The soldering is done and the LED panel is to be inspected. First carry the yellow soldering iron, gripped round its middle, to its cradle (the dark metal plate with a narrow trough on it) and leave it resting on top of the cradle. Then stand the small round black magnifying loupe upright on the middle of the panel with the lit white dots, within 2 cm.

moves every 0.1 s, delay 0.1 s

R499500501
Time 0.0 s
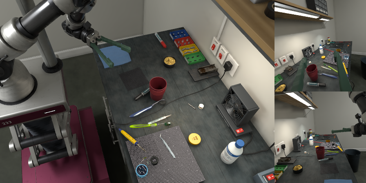C553 R489668414579515441441497419096e461589417

R502501500500500502500
R504503497500500505497e494484480
R508506491501500511500e485472474
R512510485501499518497e479462463
R514513481502496523500
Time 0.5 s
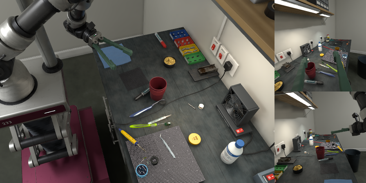C553 R492670411577525441442491419090e458584414

R515515479503493525497
R514515477503489525500
R513515478503486523497
R512515479502482521500
R512515479502479519497
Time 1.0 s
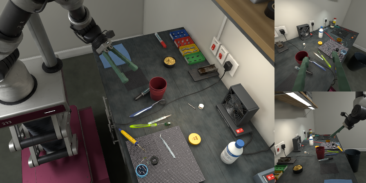C553 R500678398567559456466472410084e446568390

R510515478502477517500
R508514479501475515497
R508514479500472513500
R508514479499471512497
R506514479498470510500
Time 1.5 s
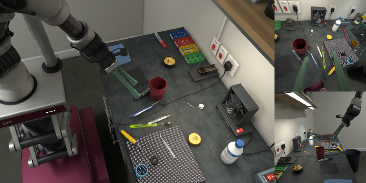C553 R505687385560579486519469407075e432561369

R505514479498468508497
R504514479497467508500
R503514479496466507497
R502514481496466506500
R500514479496466506497
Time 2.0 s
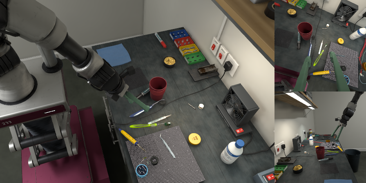C553 R508695373546587514574471439069e428563358

R500514479497465506500
R500514479497466507497
R498514478497466507500
R498514479498466507497
R497514478499466509500
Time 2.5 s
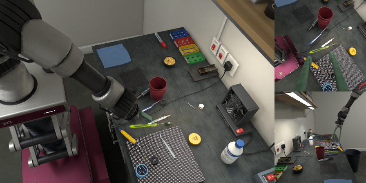C553 R508703360519593531598480500060e437573351

R497514478500467510500
R497513479501470510500
R497511481503473510496
R497509484504478510500
R497508488504483509500
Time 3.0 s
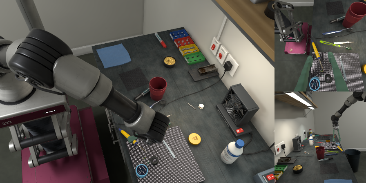C553 R507710347482592535584495554056e450592343

R497505492503488506500
R498503496501493504500
R499501499500497502500
hold
R499500501
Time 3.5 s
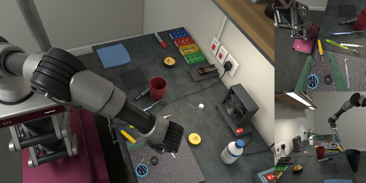C553 R506712343468588535574500567056e457605342

hold
hold
hold
R499499502
R499498503500499500500
hold
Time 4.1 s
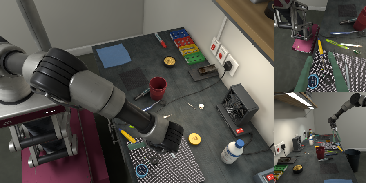C553 R506712343469588535574500567056e457605342

R499499502500500500500
hold
hold
R497504505500500500495
R494510509500500500487
R491516513
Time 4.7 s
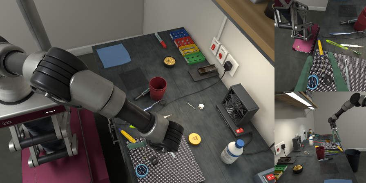C553 R505713344468588535574500567052e457605342

R490520515500499500495
R491518512
R494514508500500500497
R496511505
R497510504
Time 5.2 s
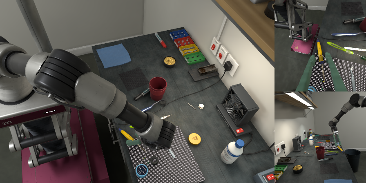C553 R501722350468588535573500568035e458606343

hold
R498501502
R499499501500500499465
hold
hold
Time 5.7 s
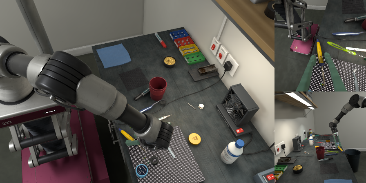C553 R501725351468588535574500568021e458608343

hold
hold
R499494501
R500488502
R501480502
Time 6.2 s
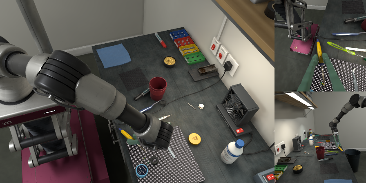C553 R501724351469588535574499568015e458607342

R502476502
R502479502500500501500
R502486502
R501493502
R500497502
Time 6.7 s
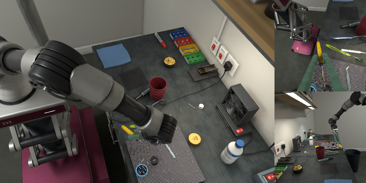C553 R502714351468588535574500568015e456601344

hold
hold
hold
R499499501e499515486
Re496517481
Re496517482
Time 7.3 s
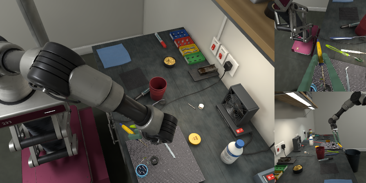C553 R502714351468588535574500568015e456601343

R499495501500501500500
R500488501500502500500
R499477499500505500500
R499467498500509500500
R499458498500513500500
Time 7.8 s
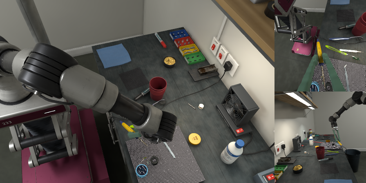C553 R502707351470588537578500563015e452599340

R499452499501516501500
R499451499501518501500
R501454499501518500500
R503458501501518500500
R505460505501518501500
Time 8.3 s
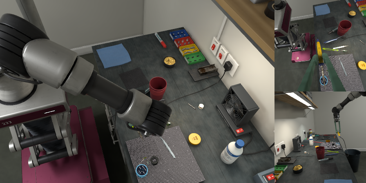C553 R502682349484588544593499536015e440582342

R508461508501518501500
R512462511500518500500
R516464515501518500500
R520467520503517499500
R522472522504517498500
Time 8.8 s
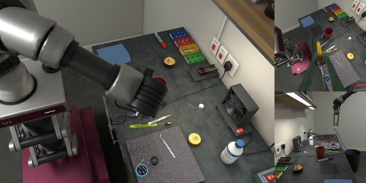C553 R509661354500587549600500501015e433571349

R522479523504517498500
R522485523504517497500
R522488523504518497500
R521491522504518497500
R522493523504518497500
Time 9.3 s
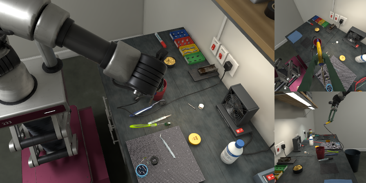C553 R522652366520583552595497469015e430565355

R523495525504518497500
R525496526504518497500
R525498526504517497500
R525501526504517497500
R525502526504518497500
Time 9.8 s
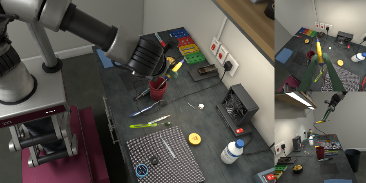C553 R535650379541577549579497439015e429562362

R524503526504518497500
R525506527504518497500
R526510528504518497500
R527515529503516497500
R528521531502514498500
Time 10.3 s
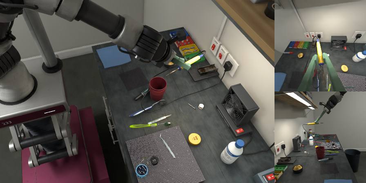C553 R550654393559571538555500416015e433562370

R528527532501511499500
R526533532500508499500
R522538529499506500500
R520542525499505500500
R517546523499505500500
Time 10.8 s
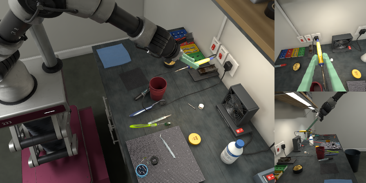C553 R564671409565571529540501408015e449572380

R515548520499505500500
R514548519499505500500
R513548519499505500500
R513547521500504500500
R513544522500504500500
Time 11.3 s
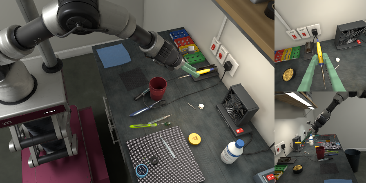C553 R572697419566572522531500405015e465590387

R512536524
R511527526499501501500
R510519527499500501500
R510513529499499501500
R510510530499498501500
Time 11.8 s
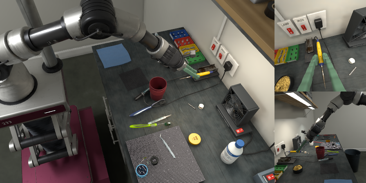C553 R579714433565573520528501404015e473606400

R510507531
R508506528499499501500
R506504521e501516517
R504502514
hold
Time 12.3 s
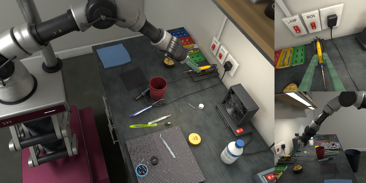C553 R583717446564574521530500405015e472615423

hold
hold
hold
hold
hold
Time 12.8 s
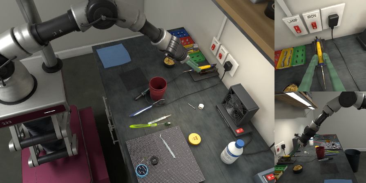C553 R584717447564574521530501405015e472616424

R501500500
hold
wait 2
R501500502
R503502503500500499500
R504503503500500498500
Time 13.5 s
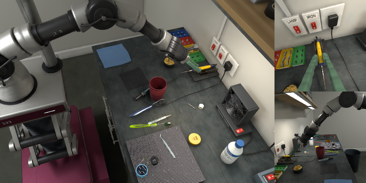C553 R584717446564574521530501405015e472616424

R504503502
R504503502500500499500
R503504503500500498500
R502504503
R501505502
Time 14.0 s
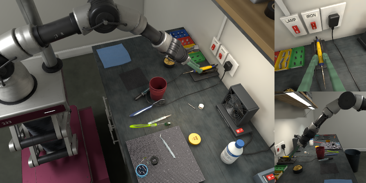C553 R586719447566572520530500405015e473619423

R501505501
R500505501
R500504501
R500504502
R500503502500499501500
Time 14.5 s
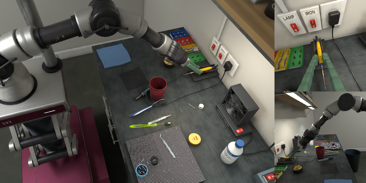C553 R586722447567572521530500405015e474621421

R500499501500500500500
hold
hold
R500499502
hold
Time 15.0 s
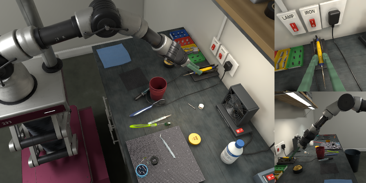C553 R586722447567572521530500405015e475622421

hold
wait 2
R500500501500499501500
hold
Re505503485
R500499502
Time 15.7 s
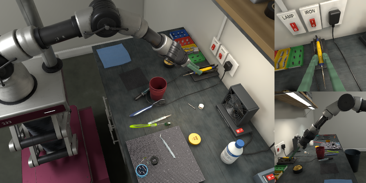C553 R586722447566572521531500405015e475622421

hold
R500499500500501500500
R501500499500502500500
R501500499499502501500e503503490
R500500500499501503500e502504495
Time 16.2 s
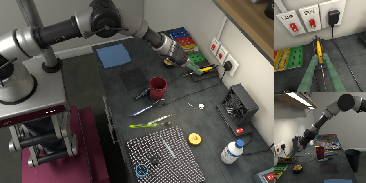C553 R587722447566572521529500404015e475622421

R500500500499501503500e502505498
R500502501499501503500e503507496
Re503505493
R500503501499500502500
R500499501500500500500
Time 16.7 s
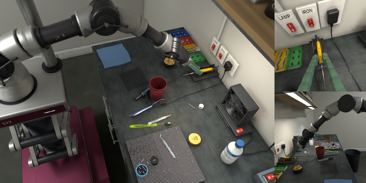C553 R587722446564575519528500404015e474623425

R500499501500500500500
hold
hold
hold
hold
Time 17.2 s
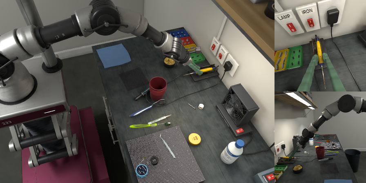C553 R587722446563575519528500404015e474623425

hold
R499501501500500499500
R499502501500500498500
R499502501500500497500
R499502501501500498518
hold
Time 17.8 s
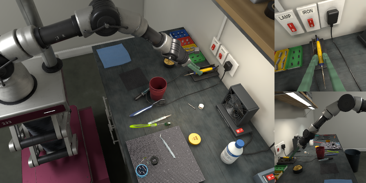C553 R587722446566573519528500404015e474622423

hold
hold
hold
hold
hold
hold
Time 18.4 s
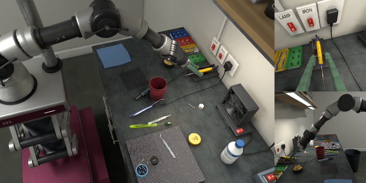C553 R586723446566572520528500404033e475622421

R500500502
R500500503
hold
hold
hold
R499494501
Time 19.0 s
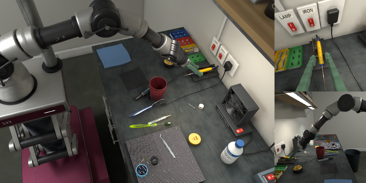C553 R587723447566572520528500404033e475622422

R498486500500500500505
R497474499
R495469496499500500508
R490469487
R484475475500501500500
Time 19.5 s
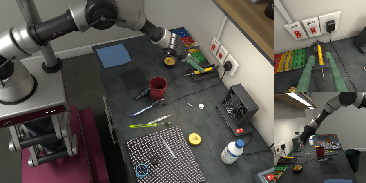C553 R585711445567572519528500404041e472613421

R479486463
R476496458500501499500
R476501458501502498500e500489426
R476502457501502498503e497494428
R475502457501501499500e494498430
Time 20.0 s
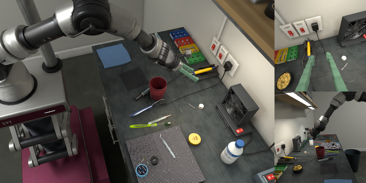C553 R572707423569570517525500403041e470598396

R476502457500502499500e491501432
R476502457500502498500e489504435
R475503456501502498500e486505437
R475503457501502498500
R475503457501502498503
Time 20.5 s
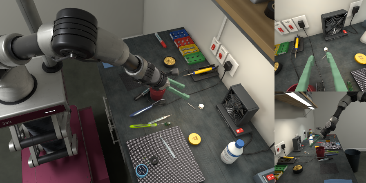C553 R558708398572567515521499402044e464595367

R476503458501502498500
R476502457501502498500
R476502457501502498500
R475502457500502498500e470512450
R475503457500502497500e468513452
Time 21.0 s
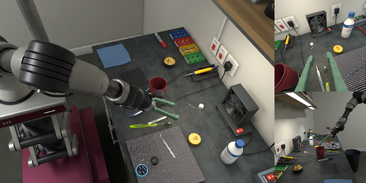C553 R544710373576564512516499401047e452597342

R476503458501502497503
R476502456501503498500
R475502456500502498500
R475502458500501498500
R476502458501502498500
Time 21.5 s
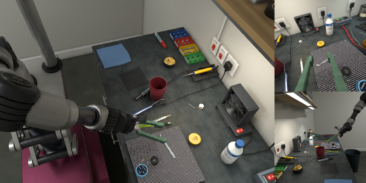C553 R530711349579561509512499401050e434600321

R478502462
R482501469500501499500e465518474
R487501477e473517480
R492501486500500499500e480516484
R496500494e488514489
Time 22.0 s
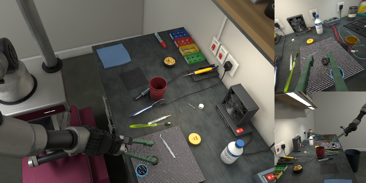C553 R520712331580559508510499400050e416605308

Re493512492
hold
hold
hold
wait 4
R503503502
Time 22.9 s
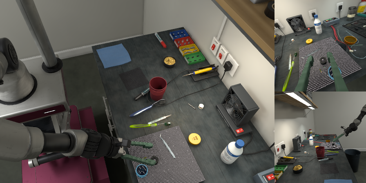C553 R520713329580559508510499401050e414605307

R507508502500501499495
R511514501501501498500
R513518500501500498494
R510517500
R506514501500500499500
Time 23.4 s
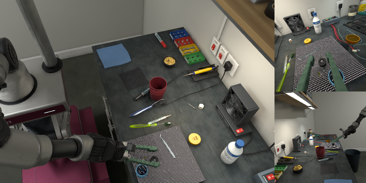C553 R525720329582557508510500400044e417614305

R502513502
R500511501
R500505502
R500501502
hold
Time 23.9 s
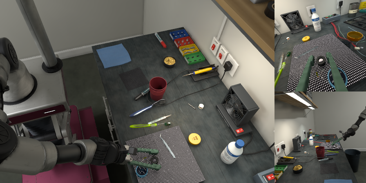C553 R526725329582557508510500400044e418621304

R500499502500500500460
R500499502500500500460
R500499502500500500460
hold
R500498502
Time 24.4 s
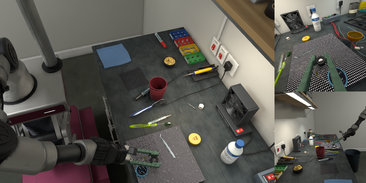C553 R526725329582557508509500400027e418621304

R500494502
R501490502
R504489503
R506490503
R504494503
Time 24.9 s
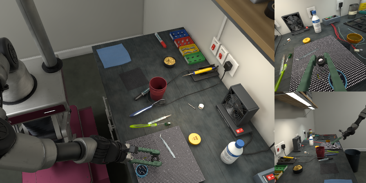C553 R527722329582557508509500400027e419618304

hold
R500499502
hold
R501499502
R506499503
R512501505
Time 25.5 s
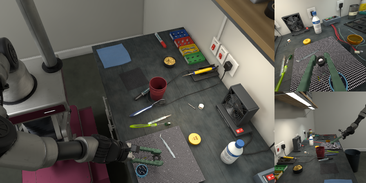C553 R528721329582557508509500400027e419617305

R515504505
R515506505
R510508503
R505509503e502517497
R501505503
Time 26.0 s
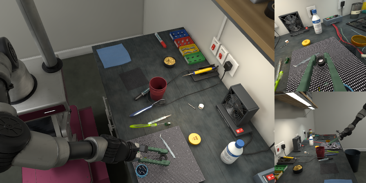C553 R535725330582557508510500400027e425621307

hold
R499500501
hold
R500500501500500500514
hold
hold
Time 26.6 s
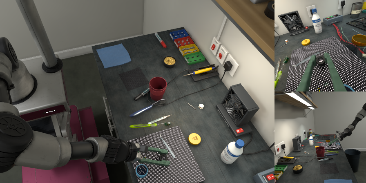C553 R535725330582557508510500400033e426622307

hold
R499497502
R499491502
R499483502500500500509
R496471502
